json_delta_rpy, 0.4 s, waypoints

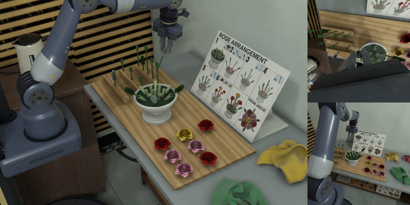R 599 24 1084, -5 16 -99, 41 -90 -17, 21. Base. Camera -77 -1223 1841, 35 73 -58, 88 -47 -6

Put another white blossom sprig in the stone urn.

{"arm": {"position": {"x": 50.9, "y": -63.6, "z": -21.0}, "rotation": {"roll": -3.8, "pitch": 8.6, "yaw": -9.2}, "grip": 0.00}, "base": {"forward": 0.1, "left": -0.1, "turn_left": 0.0}}
